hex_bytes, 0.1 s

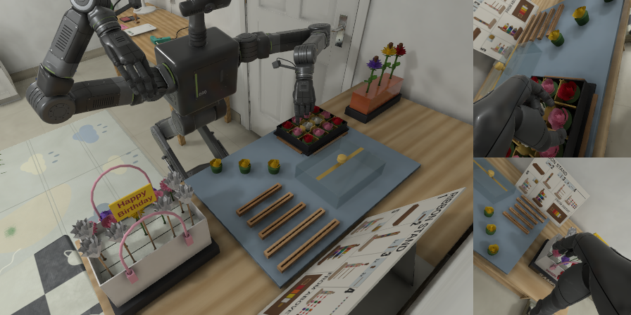R -274 369 707, 0 100 0, 70 0 -72, 96, tips 15 -12 123, 21 106 124, 4 106 125, -13 107 122, -28 104 102. L 191 651 926, 0 100 0, 12 0 99, 26, tips 15 -19 124, 15 -75 126, 6 -43 74, -10 -40 66, -22 -39 59. Base. Camera 723, -4 67 74, 100 6 0

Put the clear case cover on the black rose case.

8008008008008008000008008008008008008008008008008008008008008008007FE7FD792800800800BBC800800800800800800800800800800800800800800800800800800
